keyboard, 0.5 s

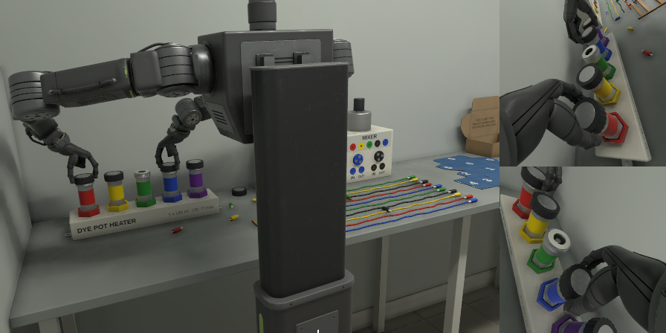R -282 347 1316, 2 100 0, -84 1 55, 59, tips 13 3 105, 20 75 105, 5 75 105, -9 35 47, -18 35 43. L -528 348 1217, -1 100 -2, -64 -2 -77, 59, tips 12 -4 105, 20 -75 106, 5 -75 105, -8 -36 47, -18 -35 43. Base. Camera 528, -1 27 96, 100 4 0

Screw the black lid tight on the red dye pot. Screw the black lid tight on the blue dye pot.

R> w1 q45 z3 thumb 1 -1 0 index 0 1 0 ring 0 -1 2 little 0 0 1 L> q46 z3 thumb 0 1 0 middle 0 -1 0 ring 0 2 5 little 0 2 3
